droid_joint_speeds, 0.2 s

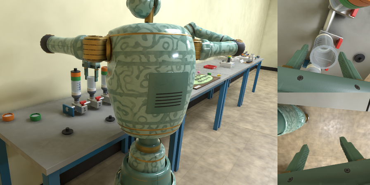R joints 99 93 -70 131 -126 134 123, 318 -400 318, 0 0 -100, 74 -68 0, 73. L joints 97 38 -94 98 -124 104 -27, 509 178 193, -1 0 -100, -81 -59 1, 70. Torso joints 294. Base. Camera -839 431 542, 87 -38 -30, -38 -92 5

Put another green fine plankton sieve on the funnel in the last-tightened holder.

[0.00, 0.00, 0.00, 0.00, 0.00, 0.00, 0.00, 0.34, 0.10, 0.01, 0.01, 0.01, 0.05, 0.08, -0.05, 0.36, 0.000, 0.000, 0.000, 0.00]
